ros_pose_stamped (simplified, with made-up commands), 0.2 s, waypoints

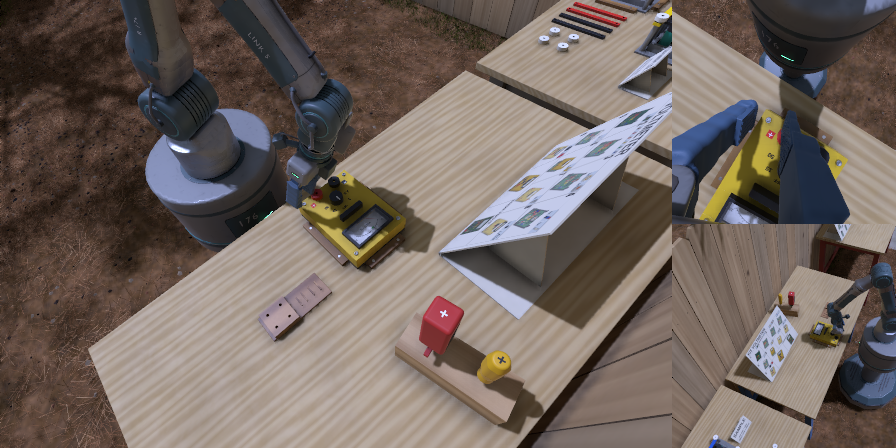R 308 110 76, -29 -18 -94, -31 95 -9, 34. Base. Camera 791 -85 697, -49 25 -84, 62 78 -13
pose: {position: {x: 0.3080, y: 0.1104, z: 0.0757}, orientation: {x: 0.147, y: -0.974, z: 0.067, w: 0.157}}
gripper: {position: 0.0338}
base: {forward: 0.0000, left: 0.0000, turn_left: 0.000}

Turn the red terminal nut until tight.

pose: {position: {x: 0.3029, y: 0.1264, z: 0.0718}, orientation: {x: 0.147, y: -0.973, z: 0.069, w: 0.161}}
base: {forward: 0.0001, left: 0.0000, turn_left: 0.000}
